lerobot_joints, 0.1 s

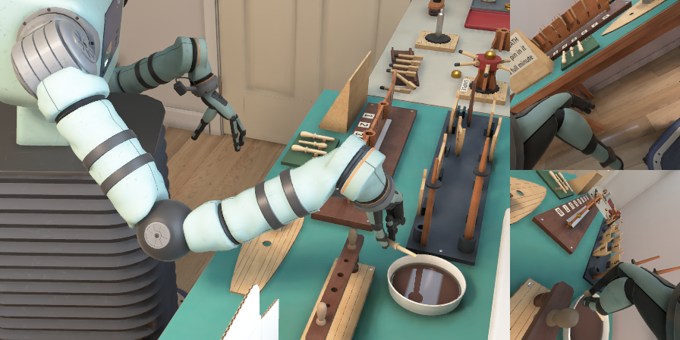R joints 41 34 8 86 85 -104 -17, 598 -324 76, 14 -12 -98, 60 80 -1, 0, tips 14 32 104, 13 52 106, 5 37 59. L joints -7 12 -21 142 42 -115 60, 293 144 -20, -23 -14 -96, -97 9 22, 81, tips 13 10 103, 18 -89 104, 3 -90 105. Torso joints 176. Base. Camera 408 -1182 764, -2 84 -54, 100 1 -1
{"right_j1.pos": 41.1, "right_j2.pos": 34.3, "right_j3.pos": 7.7, "right_j4.pos": 85.8, "right_j5.pos": 85.0, "right_j6.pos": -104.0, "right_j7.pos": -16.9, "right_grip.pos": 0, "right_thumb_x.pos": 13.6, "right_thumb_y.pos": 31.6, "right_thumb_z.pos": 104.3, "right_index_x.pos": 12.8, "right_index_y.pos": 51.5, "right_index_z.pos": 105.8, "right_middle_x.pos": 5.4, "right_middle_y.pos": 36.9, "right_middle_z.pos": 58.5, "left_j1.pos": -7.4, "left_j2.pos": 11.8, "left_j3.pos": -20.7, "left_j4.pos": 141.9, "left_j5.pos": 42.4, "left_j6.pos": -115.2, "left_j7.pos": 60.5, "left_grip.pos": 100, "left_thumb_x.pos": 12.7, "left_thumb_y.pos": 10.3, "left_thumb_z.pos": 103.3, "left_index_x.pos": 17.8, "left_index_y.pos": -89.1, "left_index_z.pos": 104.3, "left_middle_x.pos": 3.4, "left_middle_y.pos": -89.5, "left_middle_z.pos": 105.2, "t1.pos": 175.9, "forward.pos": 0.0, "left.pos": 0.0, "turn_left.pos": 0.0}

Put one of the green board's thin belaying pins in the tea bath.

{"right_j1.pos": 43.7, "right_j2.pos": 34.5, "right_j3.pos": 8.2, "right_j4.pos": 80.4, "right_j5.pos": 81.3, "right_j6.pos": -101.1, "right_j7.pos": -17.7, "right_grip.pos": 0, "right_thumb_x.pos": 13.0, "right_thumb_y.pos": 35.0, "right_thumb_z.pos": 103.3, "right_index_x.pos": 13.4, "right_index_y.pos": 46.7, "right_index_z.pos": 104.6, "right_middle_x.pos": 5.3, "right_middle_y.pos": 36.8, "right_middle_z.pos": 58.4, "left_j1.pos": -7.5, "left_j2.pos": 11.8, "left_j3.pos": -20.7, "left_j4.pos": 142.0, "left_j5.pos": 42.4, "left_j6.pos": -115.1, "left_j7.pos": 60.4, "left_grip.pos": 100, "left_thumb_x.pos": 12.7, "left_thumb_y.pos": 10.3, "left_thumb_z.pos": 103.3, "left_index_x.pos": 17.8, "left_index_y.pos": -89.0, "left_index_z.pos": 104.3, "left_middle_x.pos": 3.4, "left_middle_y.pos": -89.5, "left_middle_z.pos": 105.2, "t1.pos": 175.9, "forward.pos": 0.0, "left.pos": -0.1, "turn_left.pos": 0.0}
